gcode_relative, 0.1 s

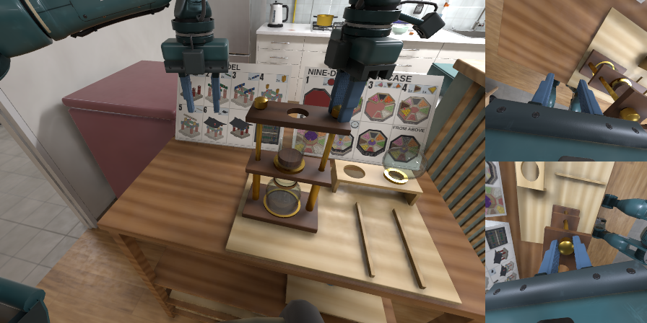R 501 -68 312, -1 0 -100, -92 -38 0, 24. L 503 196 292, 0 0 -100, 23 -97 0, 42. Base. Camera 112 20 492, 75 18 -64, 23 -97 0

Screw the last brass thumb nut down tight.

T1 G91 G1 X0.0 Y0.0 Z0.0 A0.0 B0.0 C0.0 S42.5
